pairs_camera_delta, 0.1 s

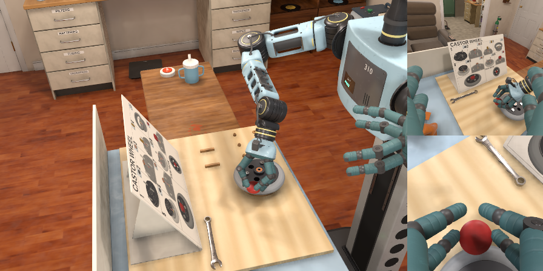R 139 141 1170, -24 97 2, -91 -23 35, 12, tips 19 -16 128, 19 12 127, -19 26 131, -19 -25 131. L 289 7 775, -87 1 49, 36 -67 65, 112, tips 19 66 131, 19 -66 131, -19 -66 131, -19 66 131. Base. Camera 942, -4 -79 -62

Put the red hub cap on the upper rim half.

R: position x=+17 y=-51 z=+39 rotation rx=+0.4 ry=-3.5 rz=-3.3 grip=-1 thumb thumb_x=+0 thumb_y=+0 thumb_z=+1 index index_x=+0 index_y=+0 index_z=+0 middle middle_x=+0 middle_y=-16 middle_z=-5 ring ring_x=+0 ring_y=+15 ring_z=-4 | L: position x=+0 y=+0 z=+0 rotation rx=-0.1 ry=+0.0 rz=-0.1 | base forward=+0 left=+0 turn_left=+0.0
